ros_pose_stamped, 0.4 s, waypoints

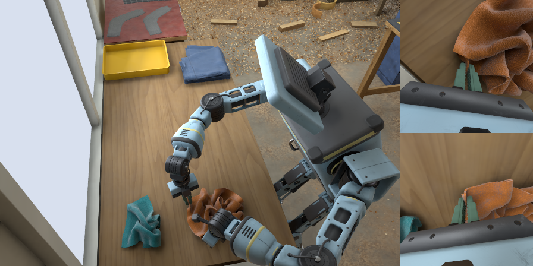R 584 4 24, -12 20 -97, -99 -11 10, 6. L 535 177 24, 5 -23 -97, -80 -60 10, 7. Base. Camera 722 652 1198, -18 -63 -75, -96 28 0
right_pose: {position: {x: 0.5844, y: 0.0041, z: 0.0239}, orientation: {x: -0.736, y: 0.667, z: 0.114, w: 0.034}}
right_gripper: {position: 0.0064}
left_pose: {position: {x: 0.5345, y: 0.1765, z: 0.0243}, orientation: {x: 0.891, y: -0.439, z: 0.072, w: 0.092}}
left_gripper: {position: 0.0067}
base: {forward: 0.0000, left: 0.0000, turn_left: 0.000}

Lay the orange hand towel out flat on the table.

right_pose: {position: {x: 0.5816, y: -0.0055, z: 0.0739}, orientation: {x: -0.736, y: 0.668, z: 0.090, w: 0.060}}
right_gripper: {position: 0.0014}
left_pose: {position: {x: 0.5345, y: 0.1765, z: 0.0843}, orientation: {x: 0.839, y: -0.532, z: 0.088, w: 0.071}}
left_gripper: {position: 0.0020}
base: {forward: -0.0003, left: -0.0001, turn_left: 0.000}
